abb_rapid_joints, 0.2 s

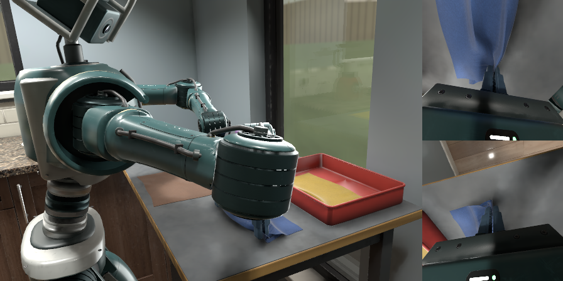R joints 81 68 -95 130 -102 82 -28, 339 -255 17, 2 0 -100, -100 -1 -2, 5. L joints 86 3 -98 104 82 -83 13, 324 -72 15, 3 0 -100, -100 -2 -3, 3. Torso joints 420. Base. Camera 10 -812 406, 36 89 -27, 92 -39 -6
T_ROB_R: MoveAbsJ [81.4,68.3,-94.6,130.2,-101.7,82.1,-27.9], vmax, fine, tool0;
T_ROB_R: g_MoveTo 4.7;
T_ROB_L: MoveAbsJ [85.6,2.6,-98.4,103.7,82.0,-83.1,13.0], vmax, fine, tool0;
T_ROB_L: g_MoveTo 2.7;
Set_torso [419.8];
Set_base [0.0,0.0,0.0];

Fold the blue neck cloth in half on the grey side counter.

T_ROB_R: MoveAbsJ [82.7,68.6,-93.4,130.7,-99.7,83.7,-28.5], vmax, fine, tool0;
T_ROB_R: g_MoveTo 0.0;
T_ROB_L: MoveAbsJ [87.0,2.7,-97.1,103.7,83.9,-84.2,13.0], vmax, fine, tool0;
T_ROB_L: g_MoveTo 0.0;
